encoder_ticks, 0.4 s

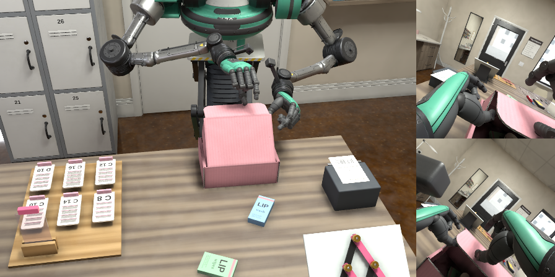R joints 55 33 -75 129 -11 -67 64, 455 66 212, 63 23 -74, 63 40 66, 34, tips 15 13 125, 15 82 126, 6 43 74, -10 41 66, -21 39 60. L joints 2 44 -34 127 -43 -48 141, 492 136 145, 75 -56 -34, -65 -70 -29, 28, tips 15 -17 124, 15 -76 125, 6 -44 75, -10 -41 66, -21 -39 60. Torso joints 309. Base. Camera 1628 -25 937, -80 -2 -60, -3 100 0
2678,2422,1197,3516,1924,1289,2771,34,15,13,125,15,82,126,6,43,74,-10,41,66,-21,39,60,2068,2554,1657,3497,1557,1500,3655,28,15,-17,124,15,-76,125,6,-44,75,-10,-41,66,-21,-39,60,309,0,0,2048

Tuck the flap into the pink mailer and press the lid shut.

2677,2422,1197,3516,1923,1290,2772,36,15,11,124,15,82,126,6,43,75,-10,41,65,-21,39,60,2090,2751,1673,3560,1813,1563,3558,33,15,-13,124,15,-79,125,6,-44,75,-10,-40,65,-21,-39,59,309,0,0,2048
